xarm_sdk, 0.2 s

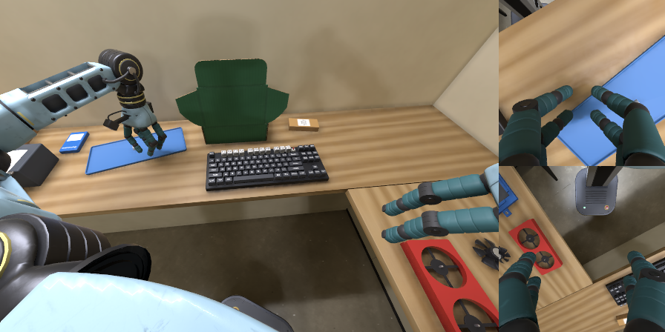R 284 -151 1255, 0 0 -100, 0 100 0, 112, tips 19 -66 131, 19 66 131, -19 66 131, -19 -66 131. L 373 482 1067, -18 -2 -98, -7 100 -1, 22, tips 19 19 131, 19 -19 131, -19 -20 131, -19 20 131. Base. Camera 122 33 1475, 58 27 -77, 42 -91 0
right.set_servo_cartesian([283.7, -150.7, 1255.3, -180.0, -0.1, -180.0])
right.set_gripper_position(850)
right.move_thumb(18.6, -65.9, 131.1)
right.move_index(18.6, 65.8, 131.2)
right.move_middle(-18.6, 65.7, 131.2)
right.move_ring(-18.6, -65.7, 131.2)
left.set_servo_cartesian([372.5, 482.0, 1067.1, -179.3, -10.4, -176.2])
left.set_gripper_position(169)
left.move_thumb(18.6, 19.2, 131.2)
left.move_index(18.6, -19.2, 130.9)
left.move_middle(-18.6, -19.7, 130.8)
left.move_ring(-18.6, 19.6, 131.4)
base.move(0.0, 0.0, 0.0)

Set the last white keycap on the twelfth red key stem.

right.set_servo_cartesian([283.8, -150.7, 1255.3, -180.0, -0.1, -180.0])
right.move_thumb(18.6, -65.8, 131.2)
right.move_index(18.6, 65.7, 131.2)
left.set_servo_cartesian([373.1, 547.0, 1062.3, -180.1, -15.6, -151.5])
left.set_gripper_position(168)
left.move_thumb(18.6, 18.6, 131.1)
left.move_index(18.6, -19.3, 130.9)
left.move_middle(-18.6, -19.4, 130.7)
left.move_ring(-18.6, 19.9, 131.6)
base.move(0.1, 0.1, 0.0)
